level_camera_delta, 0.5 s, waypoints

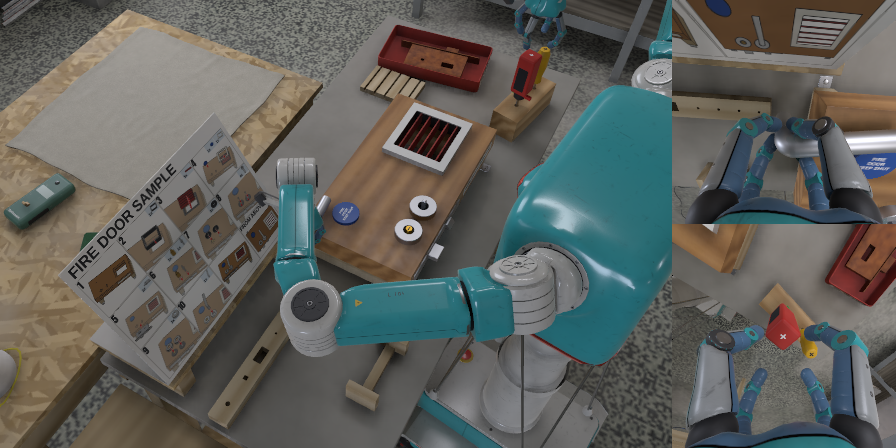R 449 949 1235, 0 100 1, 66 -1 75, 62, tips 0 -38 123, 37 0 123, 0 38 123, -38 0 123. L -76 1108 770, 0 100 0, -34 0 94, 14, tips 0 13 123, 12 0 122, 0 -14 122, -15 0 123. Base. Camera 1229, -1 80 60, 100 1 0

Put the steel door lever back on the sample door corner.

R500500500500500500501i499500500m500500500r500500500 L512425504500492500486t500469474i461500461m500541461r541500461 B500500500
